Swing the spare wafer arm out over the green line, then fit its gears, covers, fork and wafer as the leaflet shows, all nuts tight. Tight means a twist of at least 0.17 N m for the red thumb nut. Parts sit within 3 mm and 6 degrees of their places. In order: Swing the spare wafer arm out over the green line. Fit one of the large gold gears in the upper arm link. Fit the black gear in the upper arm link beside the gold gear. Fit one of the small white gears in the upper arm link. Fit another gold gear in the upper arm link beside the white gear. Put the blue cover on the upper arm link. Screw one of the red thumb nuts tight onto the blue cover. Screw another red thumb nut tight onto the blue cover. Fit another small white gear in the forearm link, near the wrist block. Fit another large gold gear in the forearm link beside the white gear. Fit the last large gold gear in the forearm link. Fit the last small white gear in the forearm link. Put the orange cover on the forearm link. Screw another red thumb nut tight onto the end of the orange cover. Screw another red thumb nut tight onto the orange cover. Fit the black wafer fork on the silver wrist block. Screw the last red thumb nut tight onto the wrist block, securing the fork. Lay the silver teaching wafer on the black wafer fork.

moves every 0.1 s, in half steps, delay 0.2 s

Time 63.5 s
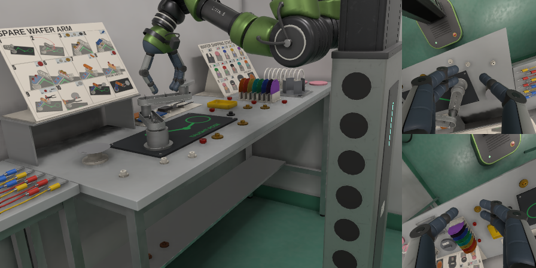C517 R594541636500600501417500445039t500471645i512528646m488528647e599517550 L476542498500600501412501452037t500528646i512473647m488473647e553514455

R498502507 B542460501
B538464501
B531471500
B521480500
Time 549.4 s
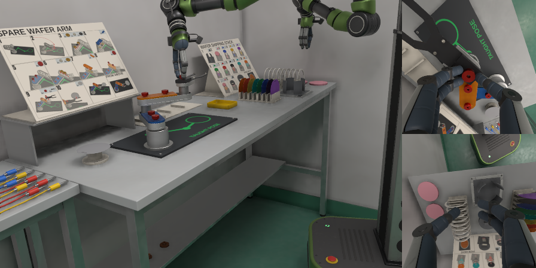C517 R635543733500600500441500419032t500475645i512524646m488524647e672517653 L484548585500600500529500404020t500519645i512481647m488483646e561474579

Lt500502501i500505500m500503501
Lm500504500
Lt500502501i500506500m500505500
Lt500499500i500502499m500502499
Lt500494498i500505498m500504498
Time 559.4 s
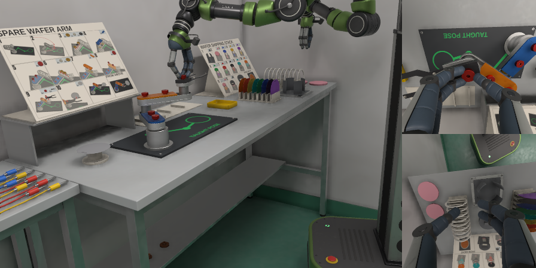C517 R635543733500600500441500419032t500475645i512524646m488524647e672517653 L484548586500600500431500428013t500516644i512484647m488489646e579496574

L502496495500520500500i500523490m500513494
L504496494500522500500
L504496494500522500500
L504496494500522500500
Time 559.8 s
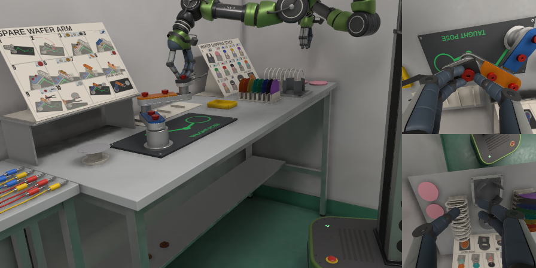C517 R635543733500600500441500419032t500475645i512524646m488524647e672517653 L484548586501600500424501436012t500516644i512483647m488489646e580497573

L503498497500500500500t500481492i500525489
hold
hold
hold
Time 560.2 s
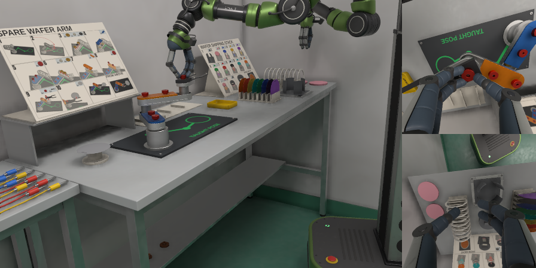C517 R635543733500600500441500419032t500475645i512524646m488524647e672517653 L484548586501600500421501439012t500516644i512483647m488489646e581498573

hold
hold
L502498499
L501498502
L501498504
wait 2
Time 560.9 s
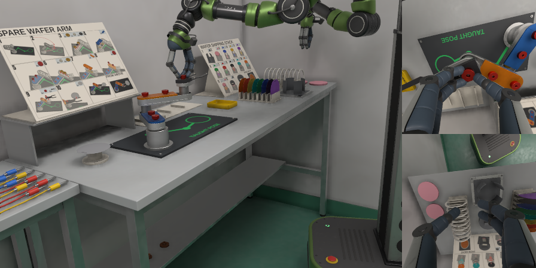C517 R635543733500600500441500419032t500475645i512524646m488524647e672517653 L484548586501600500422501438012t500516644i512484647m488490645e580497573

hold
Li500525488m500511495
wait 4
L500498504
hold
hold
L500498506
hold
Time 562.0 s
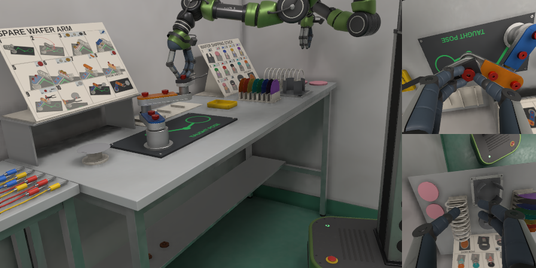C517 R635543732500600500441500419032t500475645i512524646m488524647e672517653 L484548586501600500422501438012t500517644i512484647m488490645e580497573

hold
hold
hold
Li500526488m500510496
hold
hold
hold
L500498506
hold
L499498509
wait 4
Li500526487m500508496
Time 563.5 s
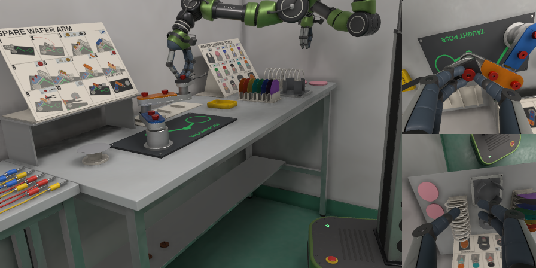C517 R635543732500600500441500419032t500475645i512524646m488524647e672517653 L483548587501600500422500438012t500517644i512484646m488490645e580497573

hold
hold
hold
L503498507
hold
L504498509
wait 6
Lm500507497
hold
hold
hold
hold
L504498509
hold
L504498511
hold
hold
hold
Lt500479491i500526487m500506498
hold
hold
L503498507t500489496i500514495m500503499
L503498503t500499500i500501500m500500499
L502498499t500501500i500499500m500498500
L500498496t500502500i500497500m500497500
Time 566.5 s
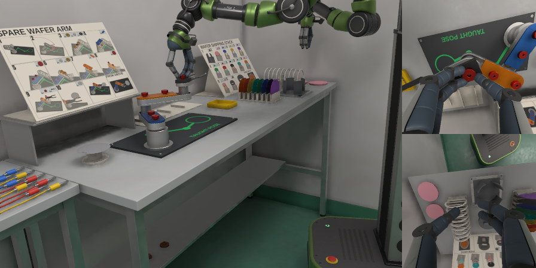C517 R635542732500600500441500419032t500475645i512524646m488524647e672517653 L483548587501600500422500438014t500519645i512484647m488490646e580497573

Lt500503499i500497499m500496500
Lt500505500i500494500m500490501
Lt500505501i500494500m500490501
L503496497t500502501i500496500m500491501
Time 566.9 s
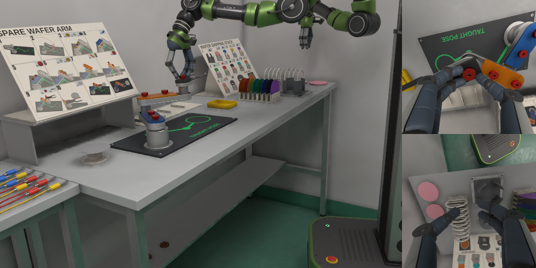C517 R635543733500600500441500419032t500475645i512524646m488524647e672517653 L483548587501600500421500438022t500522644i512480646m488486646e580497573

L504486499
L504476499
L502470499
L502472499
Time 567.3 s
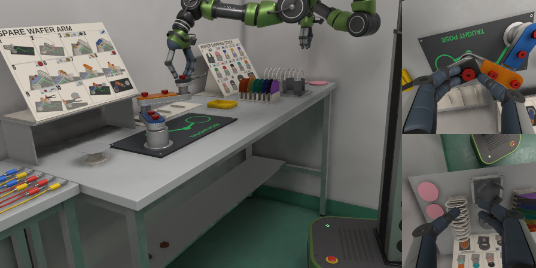C517 R635543733500600500441500419032t500475645i512524646m488524647e672517653 L483547586501600500422501438031t500525645i512476646m488477647e580497573

L502478499
L502486499
hold
hold
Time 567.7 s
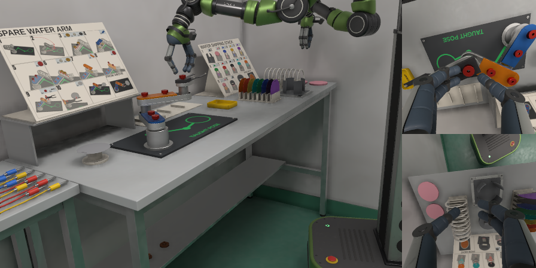C517 R635543733500600500441500419032t500475645i512524646m488524647e672517653 L483543586501600500422501438031t500525645i512476646m488477647e580497573

hold
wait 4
L518494487500496500500t500505500i500496500m500495500
L537488473500490500500
L567484451500480500500t500504500
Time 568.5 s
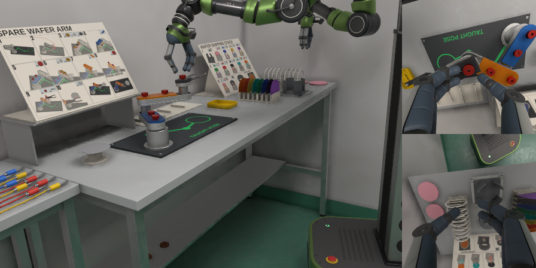C517 R635543733500600500441500419032t500475645i512524646m488524647e672517653 L484543586501600500422501438032t500525645i512476646m488476647e580497573

L590482433500474500500
L610486417500468500500
L621490407500464500500
L627496400500462500500
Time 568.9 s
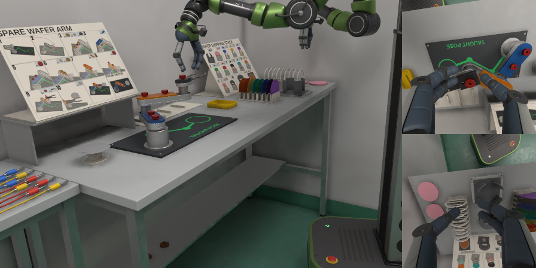C517 R635543733500600500441500419032t500475645i512524646m488524647e672517653 L495540577500600500430500429040t500529645i512472646m488472647e589504569

L628498398499460498500
L628500398499460498500
L628502398499460498500
L628504398499462498500
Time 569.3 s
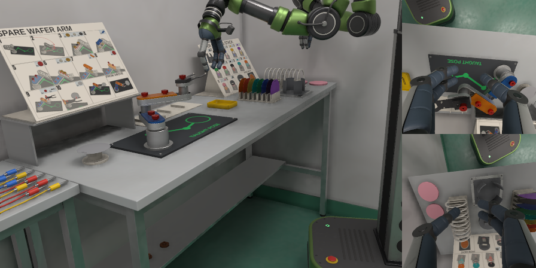C517 R635543733500600500441500419032t500475645i512524646m488524647e672517653 L515540562499600501446500416040t500529645i512472646m488472647e605512562

L627504396499462498500
L627504396499462498500
L627504396499460498500
L627504396499460498500
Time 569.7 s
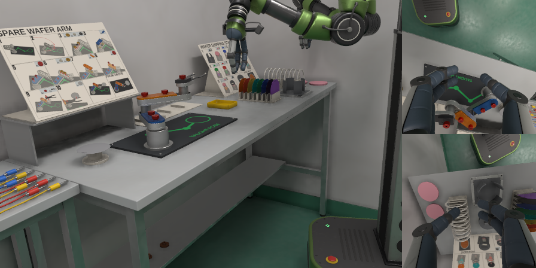C517 R635543733500600500441500419032t500475645i512524646m488524647e672517653 L535540546499600501465501406040t500529645i512472646m488472647e621517557

L628506398499460498500
L628506398497460499500
L626506398497462499500
L617504404497464499500
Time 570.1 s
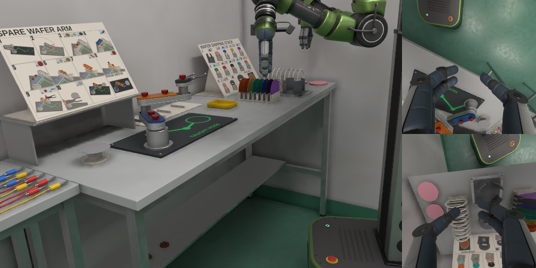C517 R635543733500600500441500419032t500475645i512524646m488524647e672517653 L554541530499600501486501401040t500529645i512472646m488472647e636518556

L608504412499468498500
L590504427499472498500
L572504442499478498500
L553502458497484499500
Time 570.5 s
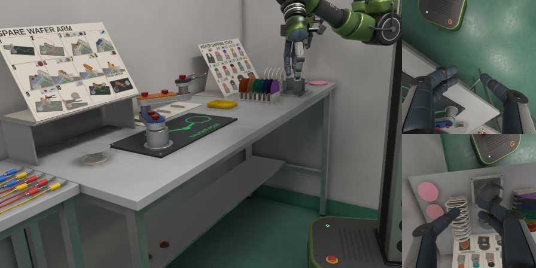C517 R635543733500600500441500419032t500475645i512524646m488524647e672517653 L572542516499600501505501400040t500529645i512472646m488472647e647518560

L538502471497488499500
L523500483
hold
hold
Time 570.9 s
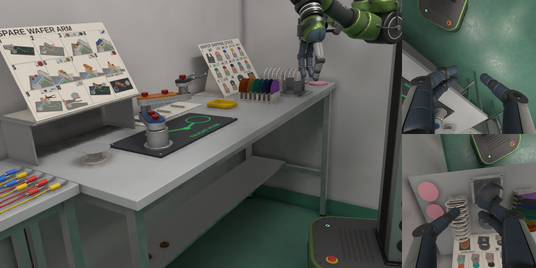C517 R635543733500600500441500419032t500475645i512524646m488524647e672517653 L579542510500600500512500401040t500529645i512472646m488472647e649517562

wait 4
L500500500
hold
hold
hold
L502500499
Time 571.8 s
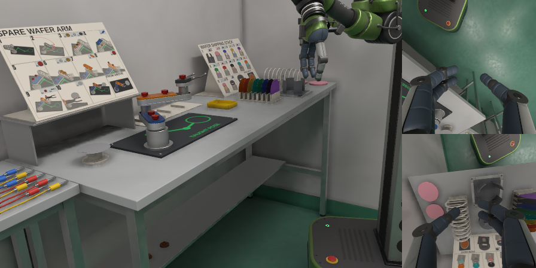C517 R635543733500600500441500419032t500475645i512524646m488524647e672517653 L579542510500600500513500401040t500529645i512472646m488472647e649517562

B502503501
B507509504
B512517508
B516523511
B520530513
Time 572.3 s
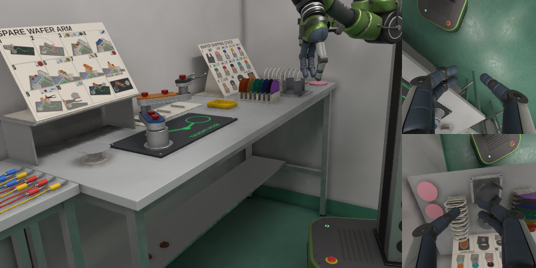C517 R633543731499600500442499418032t500475645i512524646m488524647e668517650 L578542508500600500514500401040t500529645i512472646m488472647e647517559

B524536516
B528541519
B531545521
B533550522
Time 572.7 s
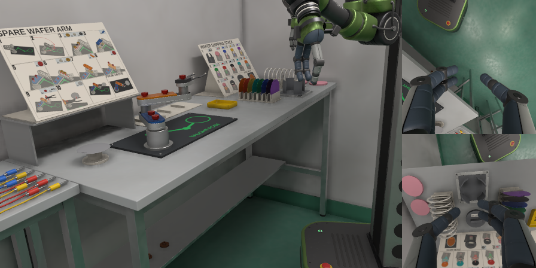C517 R614543718500600500446500416032t500475645i512524646m488524647e653517638 L570542492500600500518500402040t500529645i512472646m488472647e635517546

B535553524
B538556526
B539558527
B540560527
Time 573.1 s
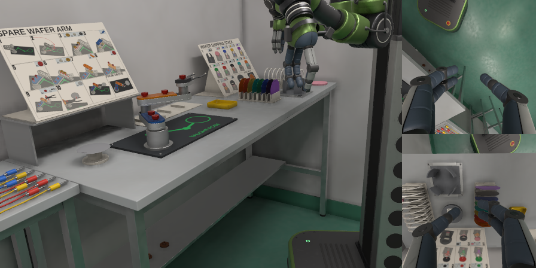C517 R588543696500600500452500413032t500475645i512524646m488524647e630517619 L559542468500600500525500403040t500529645i512472646m488472647e620517526

B540560527
B540560527
B539558527
B537556526
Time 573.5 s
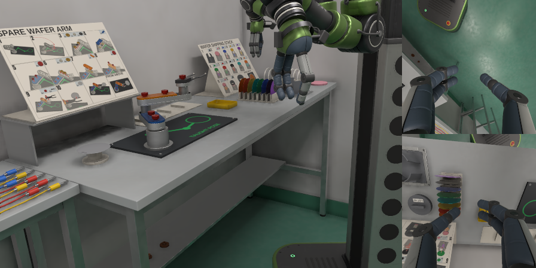C517 R557543668500600500459500409032t500475645i512524646m488524647e607517594 L547543438500600500532500405040t500529645i512472646m488472647e604517501

B535553524
B534550522
B531545521
B527540519
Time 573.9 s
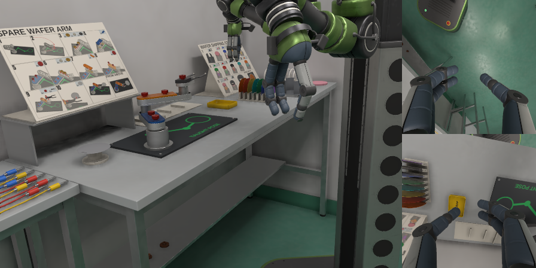C517 R532543640500600500466500406032t500475645i512524646m488524647e587517571 L539543410500600500539500408040t500529645i512472646m488472647e591517477

B524535516
B520529513
B516523510
B511516507
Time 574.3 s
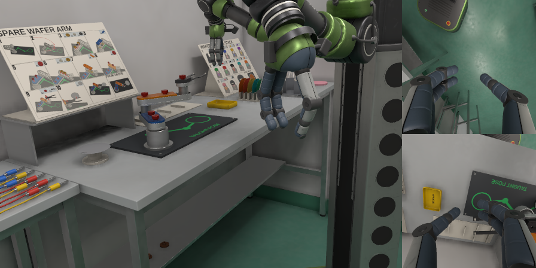C517 R515542619500600500471500404032t500475645i512524646m488524647e575517554 L535543390500600500544500410040t500529645i512472646m488472647e584517461

B506509504
hold
hold
hold
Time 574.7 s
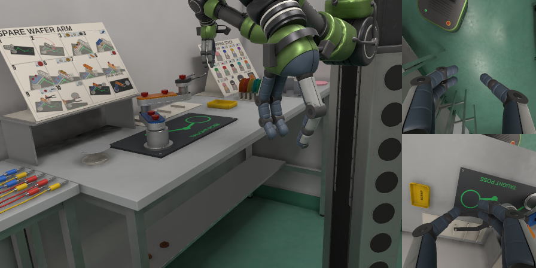C517 R510542611500600500473500404032t500475645i512524646m488524647e572517549 L533543382500600500546500411040t500529645i512472646m488472647e582517456

hold
hold
hold
hold
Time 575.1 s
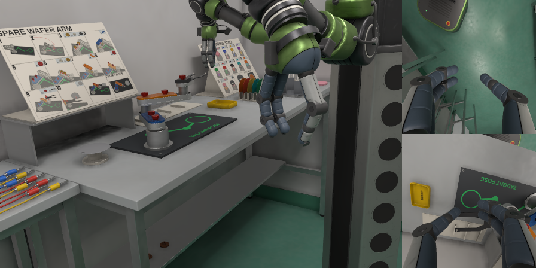C517 R511543612500600500473500404032t500475645i512524646m488524647e572517549 L534542383500600500546500411040t500529645i512472646m488472647e582517456

hold
hold
R486494486500490500500t500497500i500503500m500503500
R466488468500480500500t500488500i500511500m500512500
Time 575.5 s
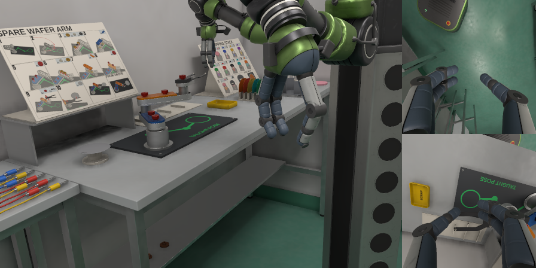C517 R510543612500600500473500404032t500475645i512524646m488524647e572517549 L533543383500600500546500411040t500529645i512472646m488472647e582517456

R440480444500466500500t500481500i500519500m500519500
R420476426500456500500t500475500i500525500m500525500
R405476414500448500500t500473500i500528500m500527500
R399480408498444501500t500478500i500523500m500523500
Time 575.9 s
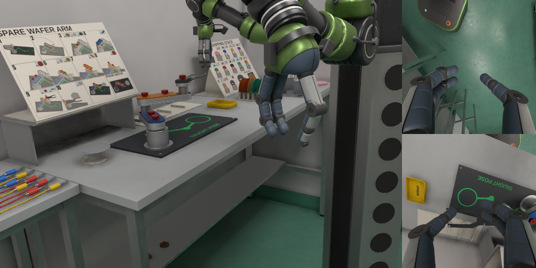C517 R504541606500600500484500401059t500461645i512537647m488537647e571518552 L534542383500600500546500411040t500529645i512472646m488472647e582517456

R395488405498442501500
R396500403498442501500
R396512403498442501500
R398524402499442503500t500499500
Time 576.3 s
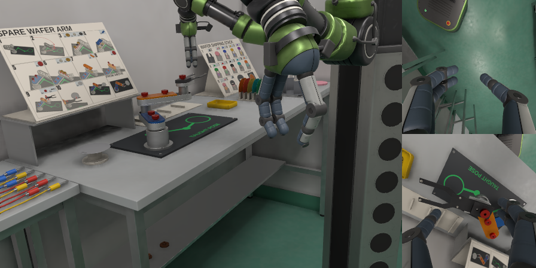C517 R488538592501600500514500401109t500436646i512563647m488563647e565518556 L534542383500600500546500411040t500529645i512472646m488472647e582517456

R399536404499442503500
R401544403499444503500
R403552404498444501500
R404558406498444501500
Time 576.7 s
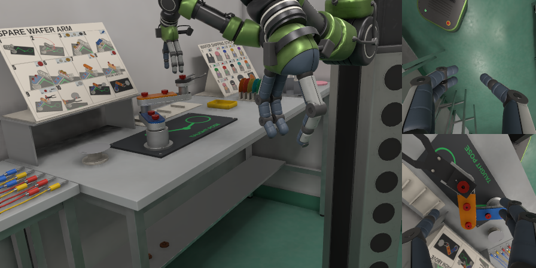C517 R472542577501600501544500410112t500435645i512563647m488564647e558518557 L533543383500600500546500411040t500529645i512472646m488472647e582517456

R406564405498446501500
R407568407499446503500
R407568407499446503500
R407568407497446503500
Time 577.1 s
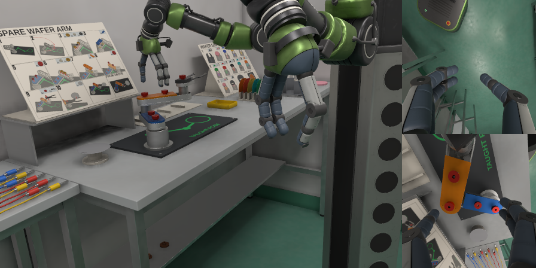C517 R456551562501600501569500427112t500435645i512563647m488564647e550517555 L533543383500600500546500411040t500529645i512472646m488472647e582517456

R407568407496446501500
R407570407498448501500
R407570407499448503500
R409570408499448503500
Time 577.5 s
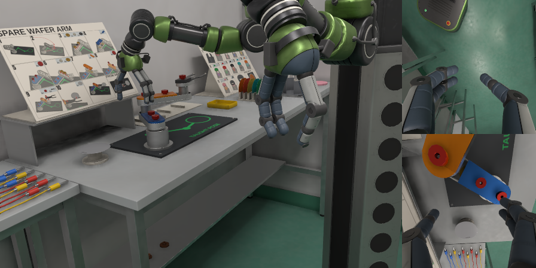C517 R442562547501600500587499450112t500435645i512563647m488564647e539515552 L534543383500600500546500411040t500529645i512472646m488472647e582517456

R413566413499450503500
R417562418499452503500
R428554429497460503500
R439546440497466503500
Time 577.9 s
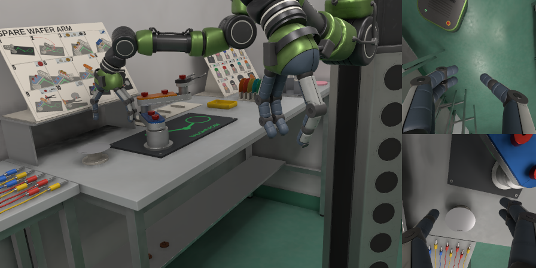C517 R427573532501600501597499476112t500435645i512563647m488564647e526511547 L533543383500600500546500411040t500529645i512472646m488472647e582517456

R453534456499474503500
R466526468498480501500
R480516480498488501500
R487510488498492501500
